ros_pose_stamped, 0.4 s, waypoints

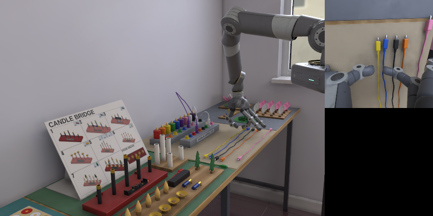R 213 -509 26, -7 7 -100, -70 71 10, 20, tips 0 -23 158, 30 124 157, 0 20 160, -30 124 157. Base. Camera 798 1182 570, -9 -97 -23, -99 10 -4
pose: {position: {x: 0.2133, y: -0.5091, z: 0.0264}, orientation: {x: 0.377, y: -0.925, z: -0.044, w: 0.020}}
gripper: {position: 0.0196}
thumb: {thumb_x: 0.0000, thumb_y: -0.0230, thumb_z: 0.1576}
index: {index_x: 0.0303, index_y: 0.1245, index_z: 0.1572}
middle: {middle_x: 0.0000, middle_y: 0.0199, middle_z: 0.1601}
ring: {ring_x: -0.0303, ring_y: 0.1244, ring_z: 0.1571}
base: {forward: 0.0000, left: 0.0000, turn_left: 0.000}

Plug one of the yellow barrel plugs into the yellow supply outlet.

pose: {position: {x: 0.1929, y: -0.5296, z: 0.0278}, orientation: {x: 0.377, y: -0.926, z: -0.016, w: 0.007}}
gripper: {position: 0.0195}
thumb: {thumb_x: 0.0000, thumb_y: -0.0233, thumb_z: 0.1581}
index: {index_x: 0.0303, index_y: 0.1247, index_z: 0.1571}
middle: {middle_x: 0.0000, middle_y: 0.0197, middle_z: 0.1602}
ring: {ring_x: -0.0303, ring_y: 0.1252, ring_z: 0.1568}
